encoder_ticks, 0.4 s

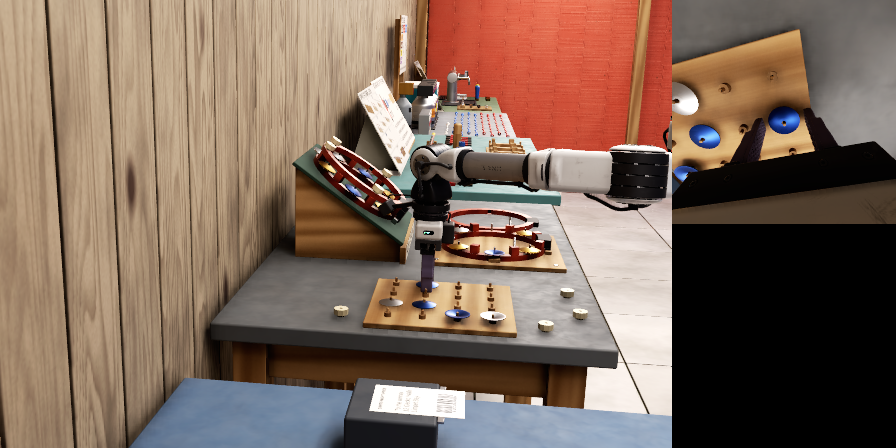R joints -61 98 93 99 83 86 -33, 750 106 23, 1 0 -100, -7 -100 0, 54. Torso joints 560. Base. Camera 798 1612 490, 8 -97 -23, -100 -9 1
1349,3161,3105,3175,2989,3021,1668,54,560,0,0,2048

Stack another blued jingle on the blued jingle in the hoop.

1346,3161,3104,3180,2992,3018,1667,37,560,0,0,2048
